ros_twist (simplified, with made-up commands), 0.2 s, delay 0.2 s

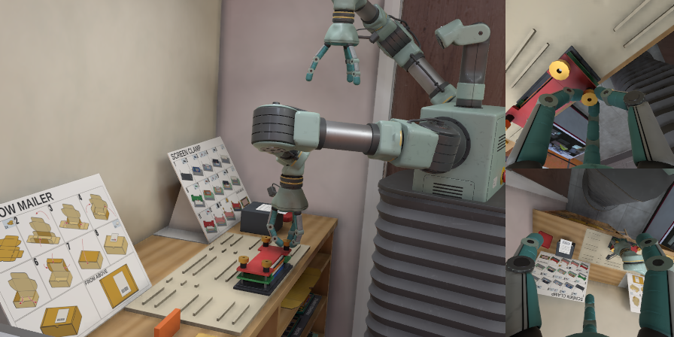R 382 1 512, 0 0 -100, 0 100 0, 142, tips 0 -82 147, 71 41 147, -71 41 147. L 395 217 85, 0 1 -100, 4 -100 -1, 17, tips 0 16 145, 11 -12 145, -17 -1 145. Base. Camera -282 1517 577, 51 -84 -20, -85 -53 6

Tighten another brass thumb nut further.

right_twist: {linear: {x: 0.000, y: 0.000, z: 0.000}, angular: {x: 0.00, y: 0.00, z: 0.00}}
right_gripper: {position: 0.142}
right_thumb: {thumb_x: 0.000, thumb_y: 0.000, thumb_z: 0.000}
right_index: {index_x: 0.000, index_y: 0.000, index_z: 0.000}
right_middle: {middle_x: 0.000, middle_y: 0.000, middle_z: 0.000}
left_twist: {linear: {x: 0.000, y: 0.000, z: 0.000}, angular: {x: 0.00, y: 0.00, z: 0.00}}
left_gripper: {position: 0.013}
left_thumb: {thumb_x: 0.003, thumb_y: 0.065, thumb_z: 0.048}
left_index: {index_x: 0.032, index_y: -0.085, index_z: 0.087}
left_middle: {middle_x: -0.099, middle_y: 0.032, middle_z: 0.074}
cmd_vel: {linear: {x: 0.000, y: 0.000}, angular: {z: 0.00}}
